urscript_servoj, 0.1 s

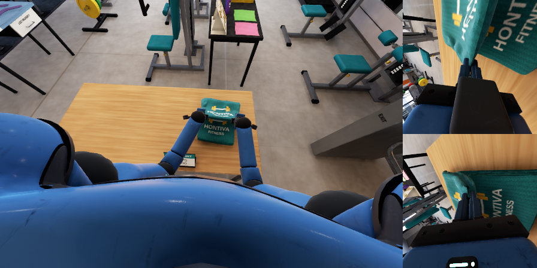R joints -10 5 92 -7 -60 -78, 598 -153 172, 61 -1 -79, -79 2 -61, 7. L joints -19 8 89 -13 -61 -69, 601 81 173, 61 -1 -79, -79 1 -61, 7. Torso joints 840. Base. Camera 91 9 945, 43 6 -90, 15 -99 0
servoj([-0.1677, 0.0842, 1.6121, -0.1293, -1.0518, -1.3568]) # right
rq_move(237) # right
servoj([-0.3324, 0.1405, 1.5448, -0.2192, -1.0638, -1.2082]) # left
rq_move(236) # left
set_torso([0.840])
set_base([0.000, 0.000, 0.0000])

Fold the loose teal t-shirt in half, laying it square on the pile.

servoj([-0.1765, 0.0366, 1.6223, -0.1377, -1.0190, -1.3403]) # right
servoj([-0.3408, 0.0980, 1.5541, -0.2184, -1.0390, -1.2017]) # left
rq_move(239) # left
set_base([0.000, 0.000, -0.0004])
